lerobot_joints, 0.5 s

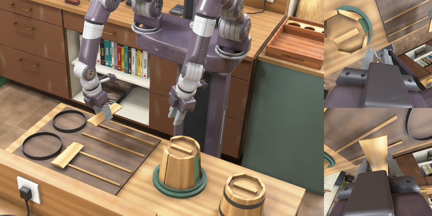R joints 4 44 30 84 15 37 -1, 416 -181 909, -23 18 -96, -30 -95 -10, 53. L joints -1 38 1 117 32 28 -61, 424 131 1013, -1 -24 -97, -54 -82 21, 28. Torso joints 815. Base. Camera 1797 761 2149, -72 -36 -59, -47 88 3
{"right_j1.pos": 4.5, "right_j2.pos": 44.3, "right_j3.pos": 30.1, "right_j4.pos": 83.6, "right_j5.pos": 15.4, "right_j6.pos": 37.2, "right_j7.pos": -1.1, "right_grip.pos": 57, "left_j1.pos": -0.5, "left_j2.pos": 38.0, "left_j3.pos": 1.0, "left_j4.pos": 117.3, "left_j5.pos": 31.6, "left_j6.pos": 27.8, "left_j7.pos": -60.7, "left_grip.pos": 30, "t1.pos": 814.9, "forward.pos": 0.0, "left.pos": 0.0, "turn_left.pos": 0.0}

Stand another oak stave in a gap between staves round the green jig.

{"right_j1.pos": 3.6, "right_j2.pos": 40.3, "right_j3.pos": 31.7, "right_j4.pos": 88.4, "right_j5.pos": 42.9, "right_j6.pos": 47.2, "right_j7.pos": 6.3, "right_grip.pos": 46, "left_j1.pos": 5.1, "left_j2.pos": 28.2, "left_j3.pos": 9.8, "left_j4.pos": 127.0, "left_j5.pos": 72.8, "left_j6.pos": 34.8, "left_j7.pos": -83.7, "left_grip.pos": 30, "t1.pos": 814.9, "forward.pos": 0.1, "left.pos": -0.2, "turn_left.pos": 0.0}
